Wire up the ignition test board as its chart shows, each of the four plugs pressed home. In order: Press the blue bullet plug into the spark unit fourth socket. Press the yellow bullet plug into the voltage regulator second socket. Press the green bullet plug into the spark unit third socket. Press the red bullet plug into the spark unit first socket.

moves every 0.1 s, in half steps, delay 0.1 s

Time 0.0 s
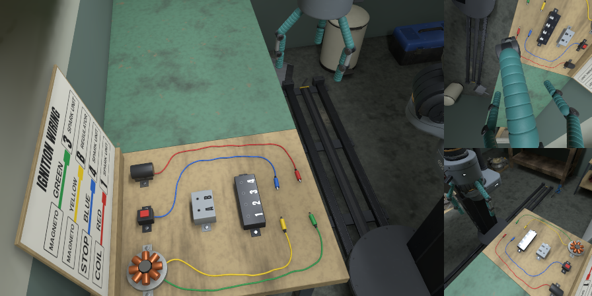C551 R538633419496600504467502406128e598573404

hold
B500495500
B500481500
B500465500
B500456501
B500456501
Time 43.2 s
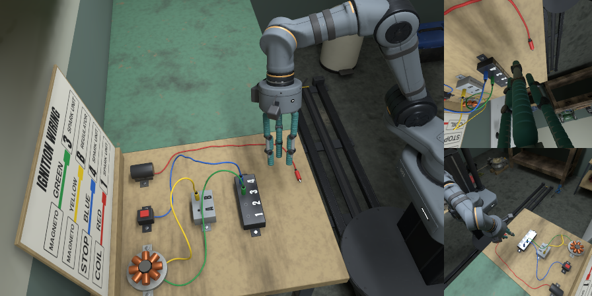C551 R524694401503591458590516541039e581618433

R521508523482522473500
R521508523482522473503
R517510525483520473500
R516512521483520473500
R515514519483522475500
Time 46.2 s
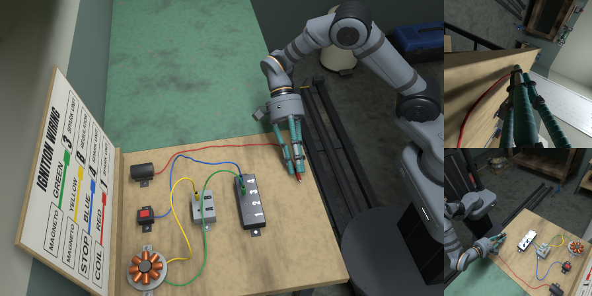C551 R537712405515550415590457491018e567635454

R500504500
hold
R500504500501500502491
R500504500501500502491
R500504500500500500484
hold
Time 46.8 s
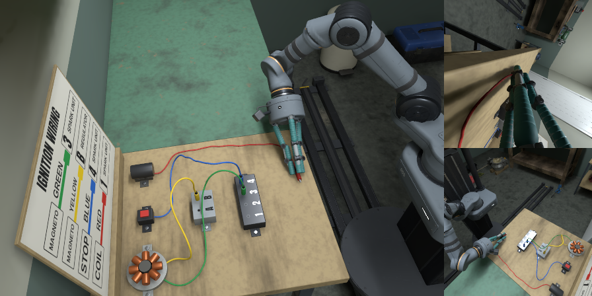C551 R538713405515550415590457491015e567635454

hold
hold
hold
hold
R496488497505496506500
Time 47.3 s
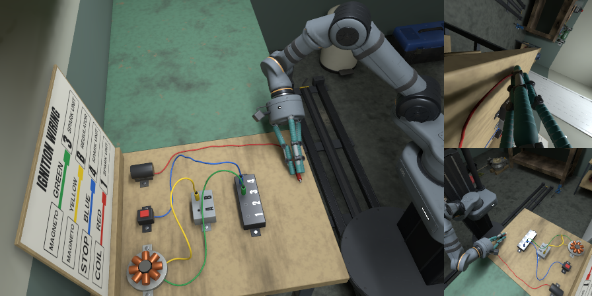C551 R538713405515550415590457491014e567635454

R495474494508490511500
R494464489514484518500
R490464485516482521500
R485464481517480525500
R483468475517478525500
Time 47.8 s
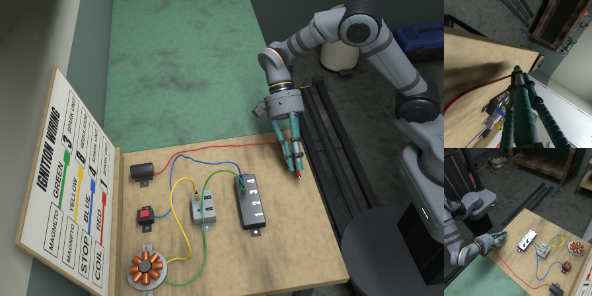C551 R536706403517560422595469497014e571629448

R480472474517478525500
R478474471517478525500
R476476467517478525500
R475478466516478526500
R473482466516480526500
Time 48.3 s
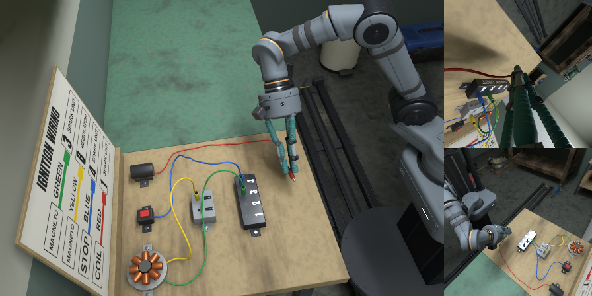C551 R529698394515577438599493516014e574621435

R473484465518480527500
R471486466518480527500
R471488466517480525500
R472492467517478525500
R473494466518478527500
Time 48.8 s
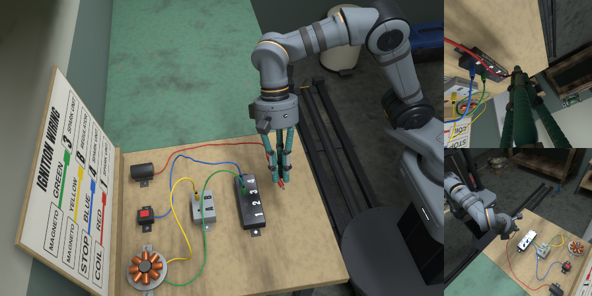C551 R523694386507588453594510533014e575619427

R473496466518478527500
R474496471517480525500
R474498473516480526500
R477502474517480527500
R478504475518478527500
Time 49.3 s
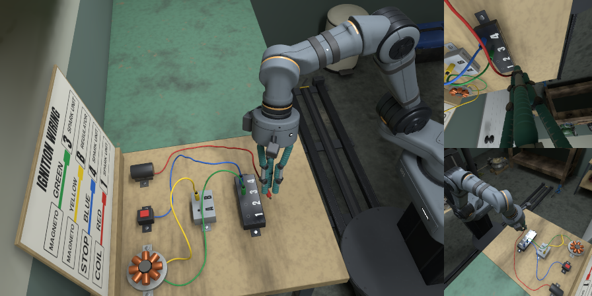C551 R515693377493595469581524554014e577618418

R479504477518478527500
R481506481517480525500
R482506482517480525500
R485506485517478525500
R486508487518478527500e517502493
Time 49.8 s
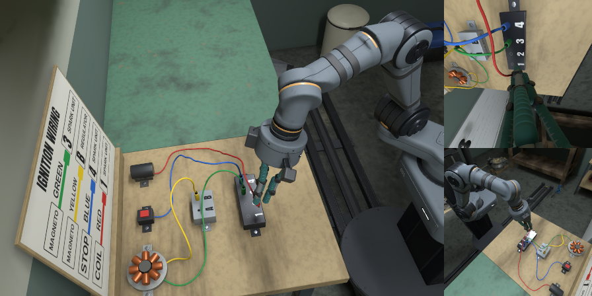C551 R510694371475595482561530573014e580616412

R490510489518480527500
R492512493517480525500
R495510494517480523500
R495510496515482519500
R496512497510488515500
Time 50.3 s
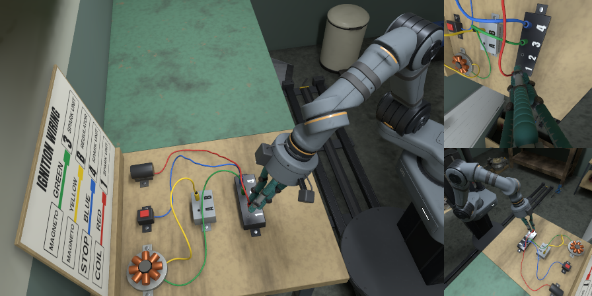C551 R507697368456589491538528588014e585616410

R496514497506492508500
R499508498502496504500
hold
R501500502500500500500
hold
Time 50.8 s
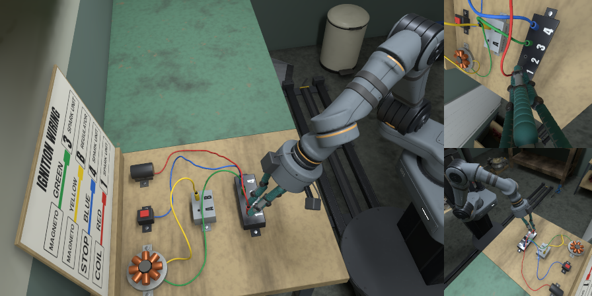C551 R506699368449586492530526592014e586616410

hold
hold
R500504500
R499508498
R500510500
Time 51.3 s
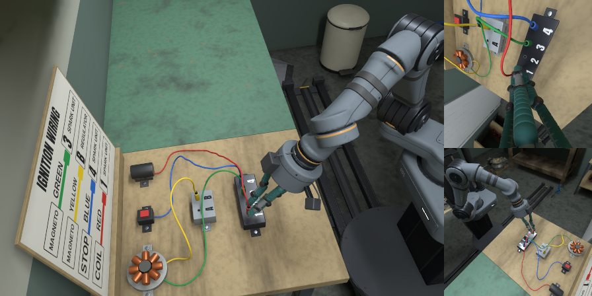C551 R506700368450586493530525592014e586616410

R500508500
R500508500
R500510500
R500514500
R500518500
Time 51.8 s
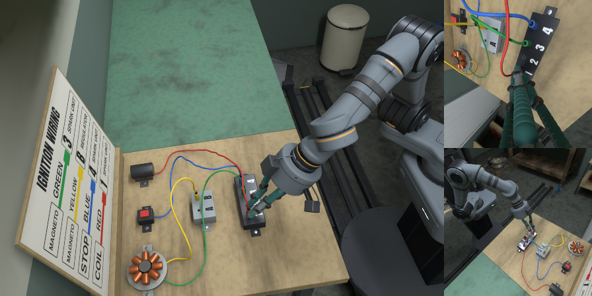C551 R506702368449586492530526592014e585617409

R500524500
R500528500
R500532500
R500532500
hold
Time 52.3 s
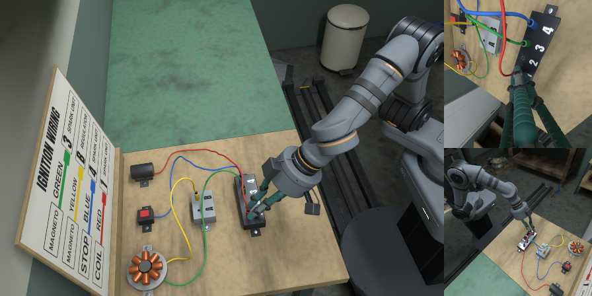C551 R506704368447585492529527592014e585617409

hold
R500518500
R502510499
R502504499
R502498499
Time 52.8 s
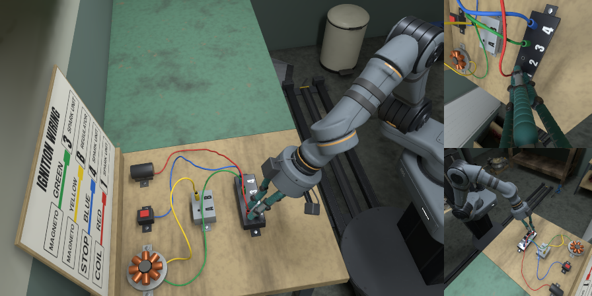C551 R506704368448585492529526592014e585617409

R502496499
hold
hold
R502496499500500500511
hold
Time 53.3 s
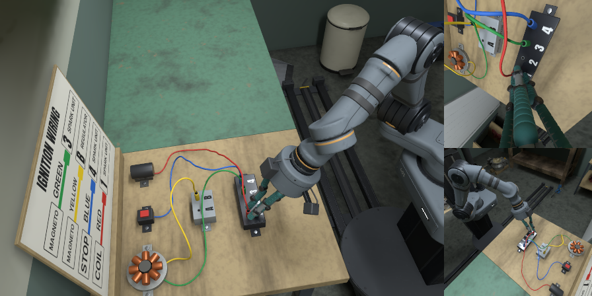C551 R506704368450586493530525592014e585617409

hold
R500502500
hold
hold
R505490502
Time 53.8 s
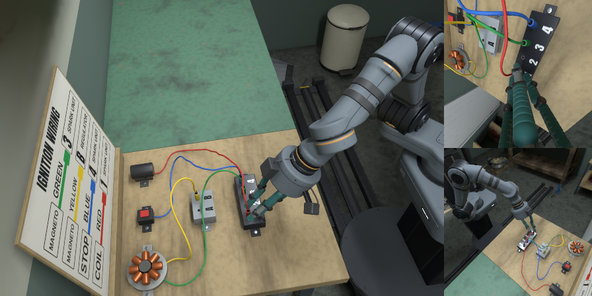C551 R506704368450586493530525592025e585617409

R517472502
R532450506500500500519
R545430508
R549424508500500500537
R547430507
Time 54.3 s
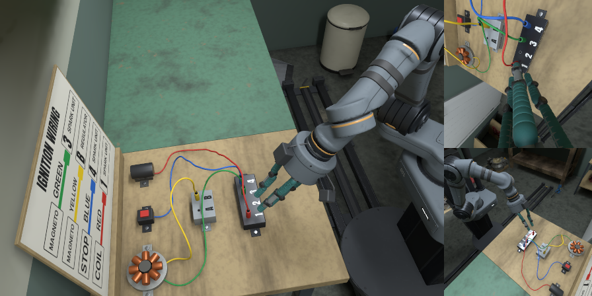C551 R514691369449586492530526592032e591614413

R541444506501500497534
R532458506
R518474504
R507488501
hold
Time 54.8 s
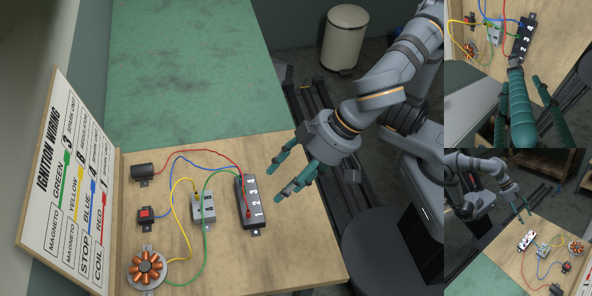C551 R523679370450586492530525592070e599611420

hold
hold
hold
hold
hold
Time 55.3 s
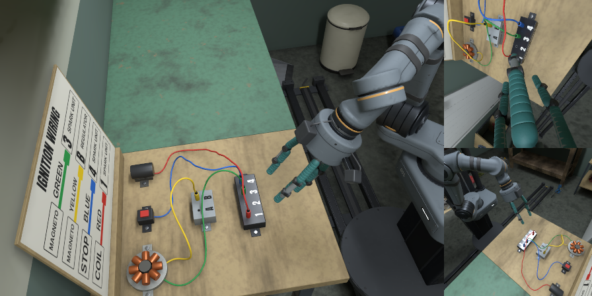C551 R523679370450586493530525592070e599611419

hold
hold
hold
hold
hold
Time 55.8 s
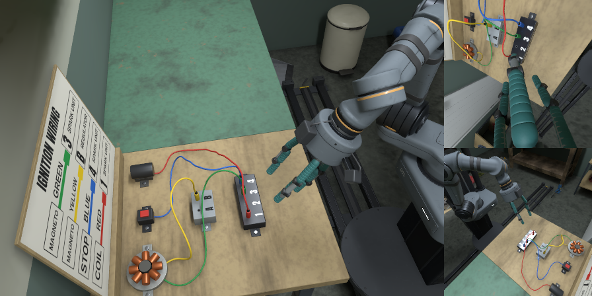C551 R523679370450586493530525592070e599611419

done
